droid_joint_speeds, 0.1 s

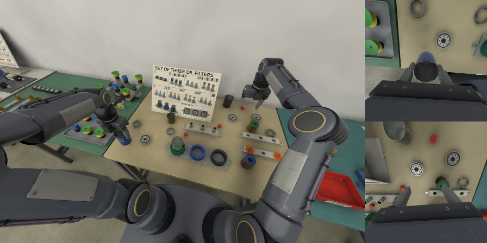R joints 0 51 17 42 -33 92 6, 631 -209 152, 0 0 -100, 9 -100 0, 81. L joints 1 -9 -21 115 -24 67 -14, 289 388 131, 0 1 -100, 0 -100 -1, 57. Torso joints 462. Base. Camera 47 20 621, 62 16 -77, 25 -97 0

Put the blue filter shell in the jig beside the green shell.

[0.00, 0.00, 0.00, 0.01, 0.00, -0.01, 0.00, 0.26, -0.30, -0.02, 0.57, 0.18, 0.04, 0.16, 0.85, 0.55, 0.000, 0.000, 0.000, 0.00]
